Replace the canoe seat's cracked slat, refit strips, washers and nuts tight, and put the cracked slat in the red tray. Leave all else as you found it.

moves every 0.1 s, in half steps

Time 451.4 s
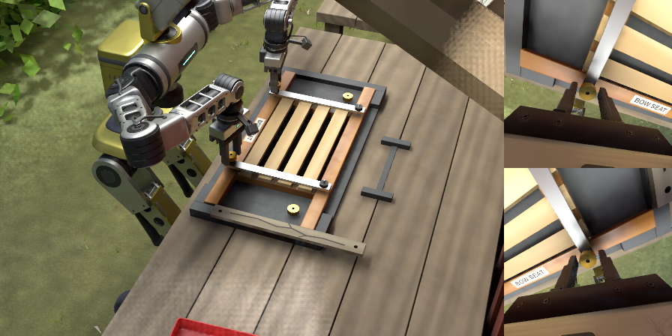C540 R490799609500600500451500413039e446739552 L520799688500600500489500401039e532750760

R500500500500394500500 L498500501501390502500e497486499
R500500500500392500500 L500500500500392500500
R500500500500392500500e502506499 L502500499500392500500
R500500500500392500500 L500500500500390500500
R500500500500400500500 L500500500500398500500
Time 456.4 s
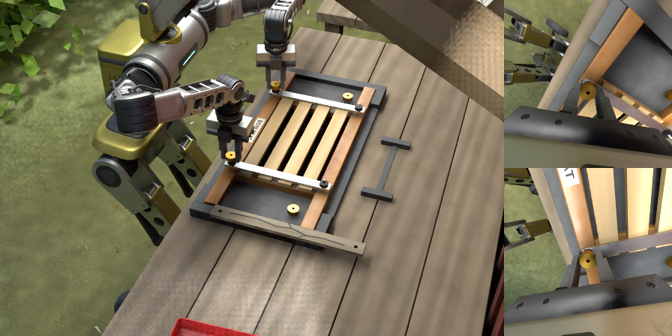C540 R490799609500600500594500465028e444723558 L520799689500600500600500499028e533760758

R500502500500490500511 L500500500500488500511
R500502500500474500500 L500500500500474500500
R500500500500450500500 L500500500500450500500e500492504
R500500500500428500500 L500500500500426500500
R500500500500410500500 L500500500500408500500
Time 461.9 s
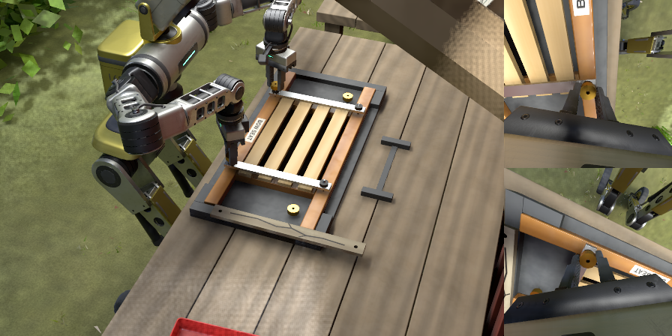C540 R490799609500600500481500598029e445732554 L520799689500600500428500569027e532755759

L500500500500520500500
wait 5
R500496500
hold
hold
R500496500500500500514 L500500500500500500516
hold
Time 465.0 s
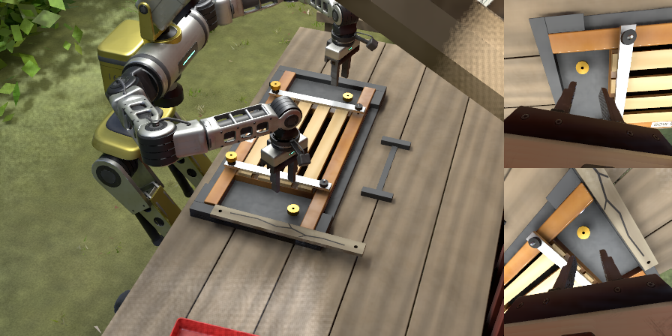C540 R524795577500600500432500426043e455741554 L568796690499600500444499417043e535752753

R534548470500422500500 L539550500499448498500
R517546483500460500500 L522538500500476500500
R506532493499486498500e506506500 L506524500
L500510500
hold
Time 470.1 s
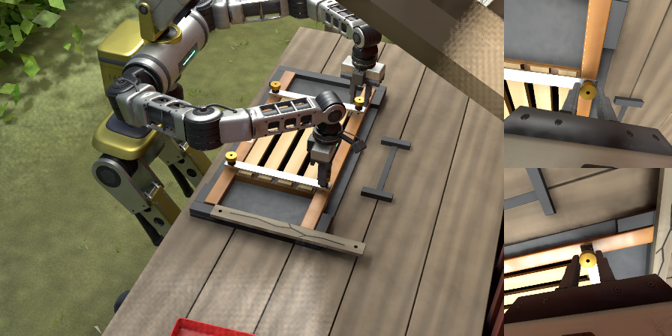C540 R548798587500600499464499407029e478743569 L578798666499600500590500456029e540751727

hold
hold
R500500500500510500500 L500502500500510500500
R500502500500526500500 L500502500500524500500
R500502500500550500500 L500502500500548500500
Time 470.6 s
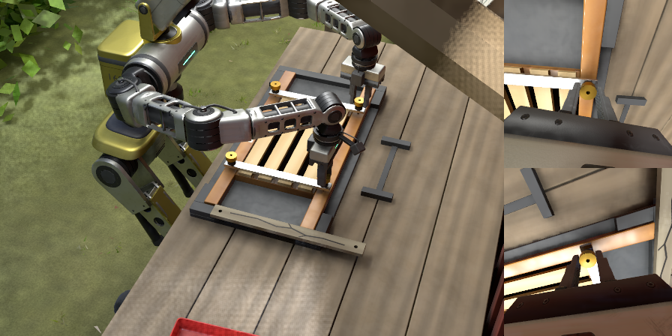C540 R548798587500600500455500410029e478743569 L578798666500600500586500449029e540751727

R500502500500572500500 L500502500500570500500
R500502500500590500500 L500502500500586500500e499502503
R500502500500604500500 L500502500500596500500
R498502501500608500500e499488503 L500502500500602500500
R498502501500608500500 L500502500500604500500
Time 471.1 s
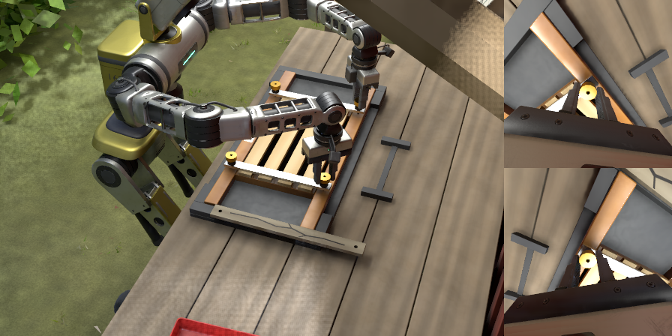C540 R548798587500600500403500476029e478741570 L578798666500600500521500402029e540752727

R498502501500608500500 L500502500500604500500e500498500
R498502501500608500500 L502502499500604500500
R498502501500608500500 L502502499498604501500
R498502501500610500500 L502502499498602501500
R498502501500610500500e500486504 L502502499500602500500e501498502
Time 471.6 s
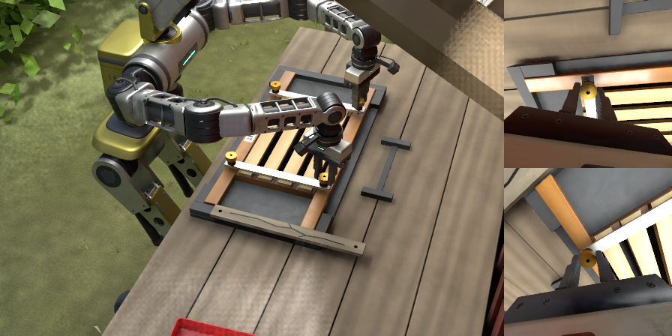C540 R548798587500600500430500571029e478739571 L578798666500600501430500429029e540752727

R498502501500608500500 L501502497498604501500
R498502501500608500500 L499502498498604501500
R498502501500608500500 L499502498500604500500
R498502501500608500500 L499502498500604500500e500502500
R498502501500608500500 L499502498498604501500
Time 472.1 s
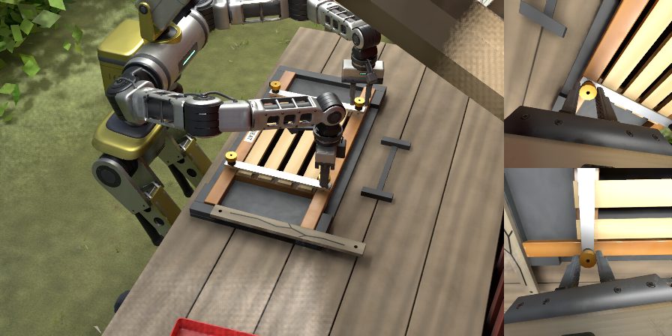C540 R548798587500600500525500597029e478736572 L579798667500600500402500519029e541753727

R498502501500608500500e501484508 L499502498498604501500
R499502503501610502500 L499502498500604500500e500500500
R499502503501610502500 L499502498500602500500
R499502503500608500500 L499502498500602500500
R499502503500608500500 L499502498500604500500e501498497
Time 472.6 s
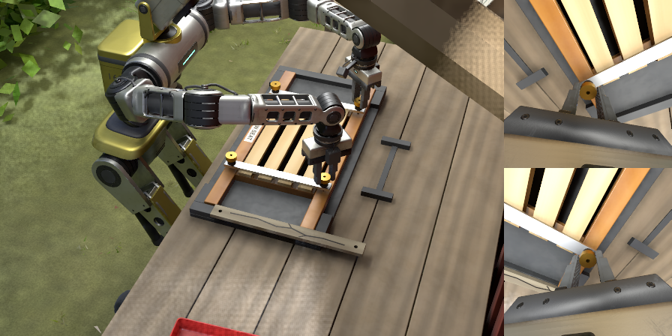C540 R548798587500600500596500527029e478732574 L579798666500600500461500592029e541753727

R499502503501608502500e501498504 L499502498500604500500
R499502503500608500500 L497502499500604500500
R499502503500608500500 L497502499500604500500
R499502503501608502500 L497502499500604500500
R499502503500602500500 L498502501500596500500e500496500
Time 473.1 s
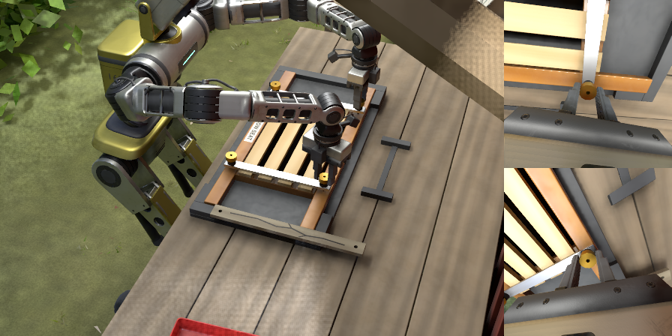C540 R548798587500600500573500431029e478730575 L579798666500600500556500583029e541754727

R499502503500564500500 L498502501500560500500
hold
L498502501500504500500
hold
hold
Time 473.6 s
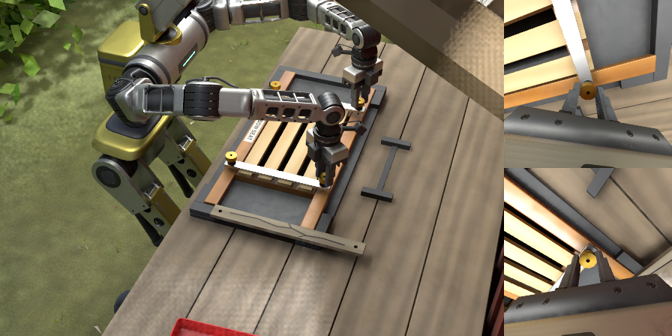C540 R548798587500600500550500413029e478729576 L579798666500600500577500564029e540753727

R500500500500500500500 L500500500500500500500
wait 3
R501500502500488500510 L500500500500488500510
R499502503500474500500 L498502501500472500500
R500502500500452500500 L498502501500452500500
R500500500500432500500 L500502500500432500500
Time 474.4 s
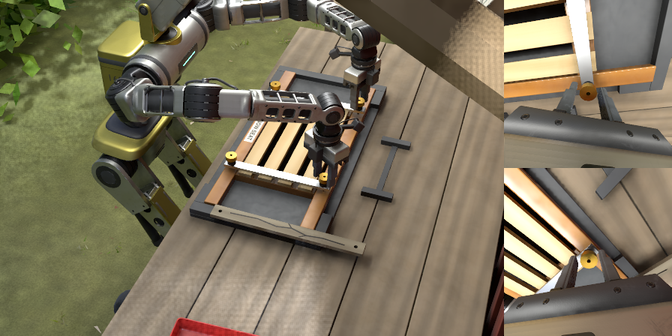C540 R548799587500600500567500426039e478730576 L578799666500600500561500579039e540753727

R500500500500416500500 L502500499500414500500
R500500500500406500500 L500500500500402500500e501496497
R500500500500402500500 L500500500500398500500
R500500500500400500500 L500498500500398500500
R500502500500398500500 L500500500500398500500e498492501
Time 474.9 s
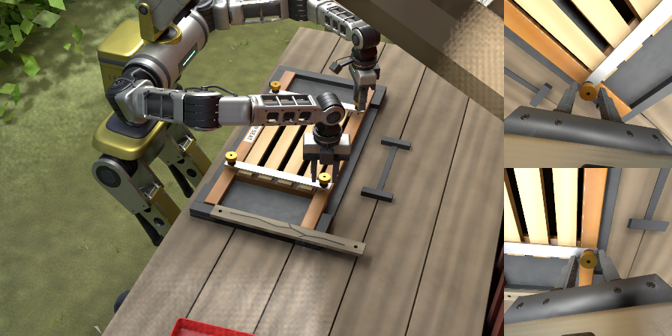C540 R548799587500600500600500504039e478734573 L578799666500600500476500597039e541753727

R500500500500400500500 L500500500500398500500
R499500498500400500500 L500498500500398500500
R502500499500400500500e501504497 L500500500500398500500
R500500500500400500500 L500502500500398500500
R500500500500400500500 L501500502500398500500
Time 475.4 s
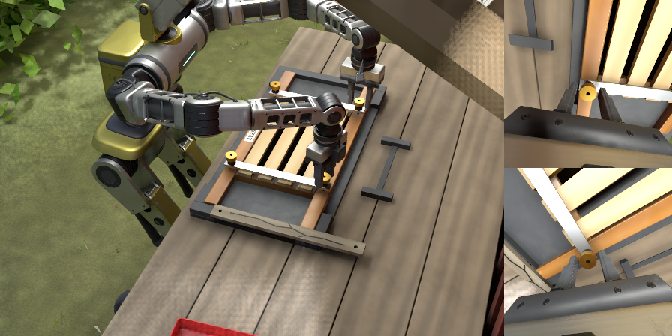C540 R548798587500600500554500584039e478737572 L579799666501600500406501534039e540752727

R500500500500400500500 L500500500500398500500
R500500500500400500500 L500500500500398500500e498492501
R500500500500400500500 L500500500498398501500
R500500500500398500500 L500498500498398501500
R500500500500398500500 L500500500500398500500
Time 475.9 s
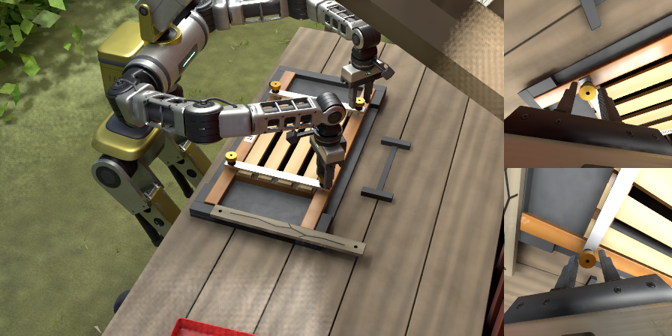C540 R548798587500600500462500592039e478740571 L579799666500600500419500442039e540752727

R498502501500400500500e501504497 L500500500501398502500
R500500500500400500500 L500500500500398500500
R500498500500400500500 L500500500500396500500e500496500
R500500500500400500500 L500500500500396500500
R500500500500400500500 L500500500500398500500
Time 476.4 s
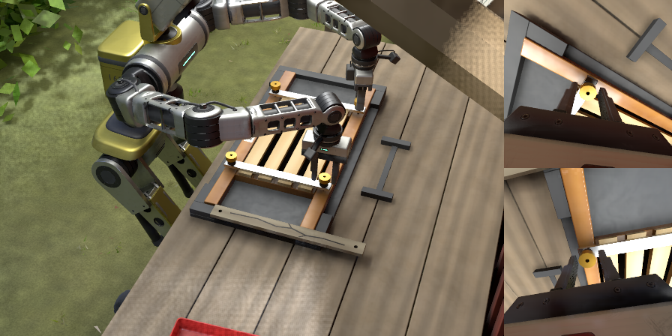C540 R548798587500600500402500522039e478742570 L579798666500600500504500400039e540751727

R500502500501400502500 L500500500500398500500e498492501
R500500500500400500500 L500500500500398500500
R500500500500400500500e499504498 L500500500500398500500
R500498500500400500500 L500500500500398500500
R500500500500398500500 L500500500500398500500
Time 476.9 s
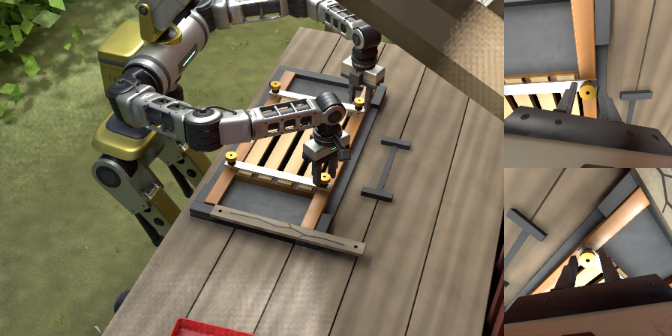C540 R548798587500600500426500433039e478744569 L579798666500600500585500447039e540750727

R500502500500398500500 L500500500500398500500
R500500500500400500500 L500500500500398500500e499496503
R500500500500408500500 L500500500500404500500
R500500500500442500500 L500500500500440500500
hold
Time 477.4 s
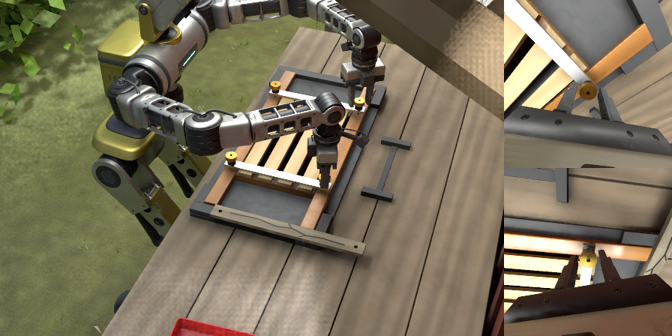C540 R548799587500600500499500400039e478746569 L579799666500600500596500527039e540750727

hold
hold
R502498499500510500461 L500498500500512500461
R502498499500524500500 L501496502500526500500
R502498499500546500500 L501498502500546500500
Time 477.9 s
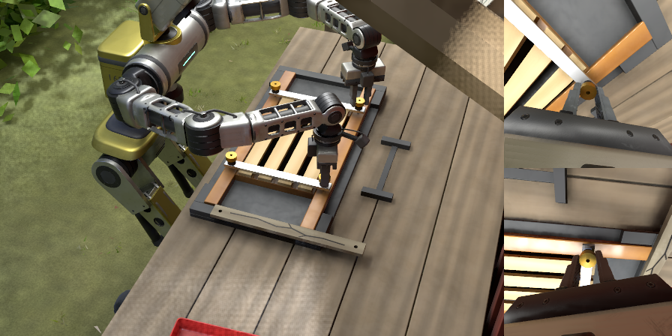C540 R548798587500600500492500400028e478746569 L579798666500600500598500519027e540750727

R502498499500568500500e501490504 L500498500500568500500e498496501
R502498499500586500500 L500498500500586500500
R502498499500596500500 L500498500500596500500
R502498499500600500500 L501498502500602500500
R502498499500600500500 L501498502500604500500e500500500
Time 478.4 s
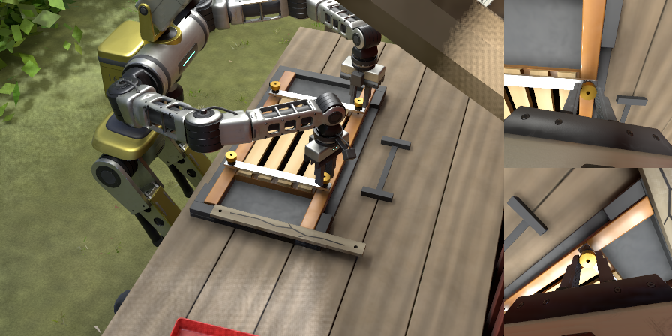C540 R548798587500600500423500437028e478744569 L578798666500600500581500442027e540751727

R502498499498600501500 L501498502500602500500
R500498500498602501500e500486504 L500498500500602500500
R500498500500602500500 L500498500500602500500
R500498500500600500500 L500498500500602500500
R500498500500600500500 L502498499500602500500e498494501
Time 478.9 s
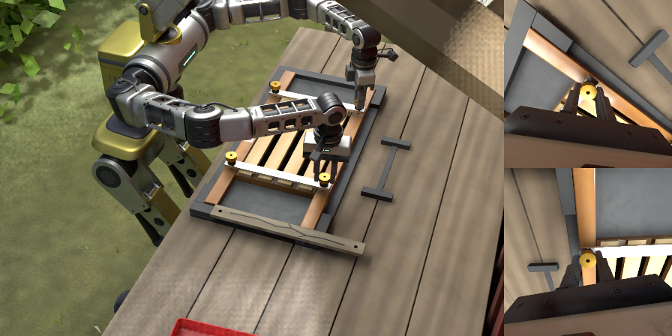C540 R548798587500600500404500527028e478742570 L578798666500600501497501400027e540752727

R500498500498600501500 L502498499498602501500
R500498500498600501500 L502498499498604501500
R500498500500602500500 L502498499500604500500
R500500500500602500500e497486503 L502498499500602500500
R500500500500600500500 L500498500498602501500
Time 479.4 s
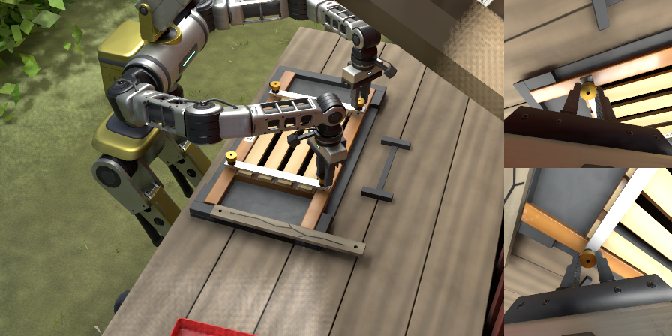C540 R548798587500600500467500594027e478740571 L578799667500600500416500447027e540752727

R500500500500600500500 L500498500500602500500e500498500
R500498500498600501500 L500498500500602500500
R500498500498600501500 L499498498500602500500
R500500500500600500500 L499498498500604500500
R500498500500600500500 L499498498500604500500e499494498
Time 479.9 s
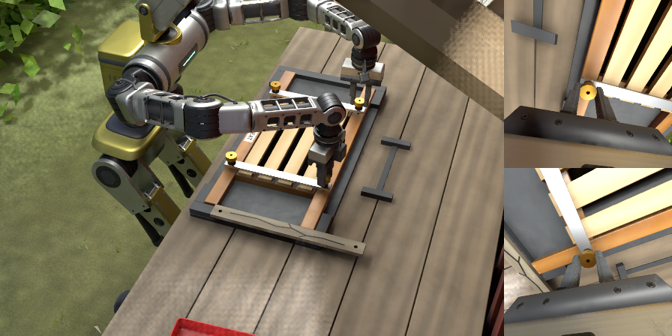C540 R548798587500600501558499582027e478737571 L579799667500600500408500540027e540753727

R500498500498602501500e502484510 L499498498500602500500
R500498500498602501500 L499498498500602500500
R500500500500600500500 L500498500500602500500
R500500500500600500500 L500498500500604500500
R500500500500600500500 L498498501500604500500
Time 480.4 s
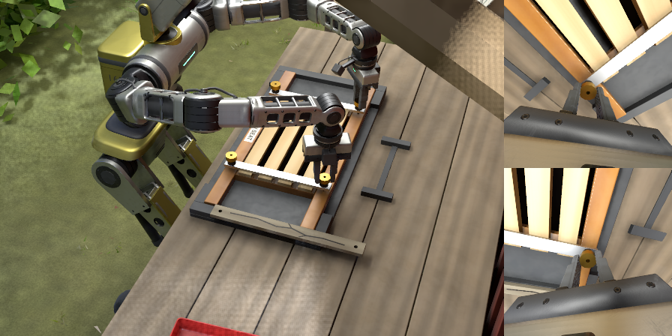C540 R548799587500600500600500499027e478734573 L579799666500600500482500598027e540753727

R500500500500600500500 L498498501500602500500
R500498500501600502500e503482514 L498498501500602500500e499496498
R500500500501600502500 L498498501500602500500
R500500500500594500500 L498498501500596500500
R500498500500558500500 L498498501500560500500
